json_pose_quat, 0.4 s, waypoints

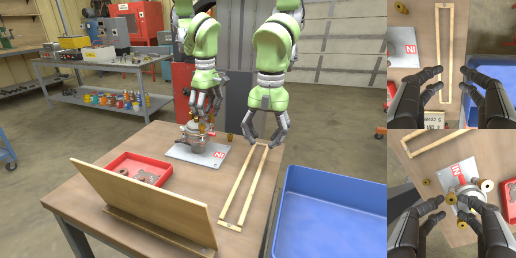R 370 19 956, 0 0 -100, 94 -33 0, 25, tips 18 -21 147, 18 21 147, -18 20 146, -18 -20 146. L 450 221 946, 0 -1 -100, 0 100 -1, 31, tips 19 24 146, 18 -24 146, -18 -24 147, -18 24 146. Base. Camera 973 296 1251, -77 -42 -47, -45 89 -5
{"right": {"position": [0.370, 0.019, 0.956], "rotation": [0.002, -0.817, -0.577, 0.000], "gripper": 0.025, "thumb": [0.018, -0.021, 0.147], "index": [0.018, 0.021, 0.147], "middle": [-0.018, 0.020, 0.146], "ring": [-0.018, -0.020, 0.146]}, "left": {"position": [0.450, 0.221, 0.946], "rotation": [0.001, -0.002, 1.000, -0.003], "gripper": 0.031, "thumb": [0.019, 0.024, 0.146], "index": [0.018, -0.024, 0.146], "middle": [-0.018, -0.024, 0.147], "ring": [-0.018, 0.024, 0.146]}, "base": [0.000, 0.000, 0.000]}

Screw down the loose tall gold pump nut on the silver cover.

{"right": {"position": [0.370, 0.020, 0.957], "rotation": [-0.001, -0.831, -0.556, -0.002], "gripper": 0.014, "thumb": [0.018, -0.015, 0.147], "index": [0.018, 0.015, 0.147], "middle": [-0.018, 0.015, 0.146], "ring": [-0.018, -0.016, 0.146]}, "left": {"thumb": [0.019, 0.023, 0.146], "index": [0.018, -0.023, 0.146], "ring": [-0.018, 0.023, 0.146]}, "base": [0.000, 0.000, 0.001]}
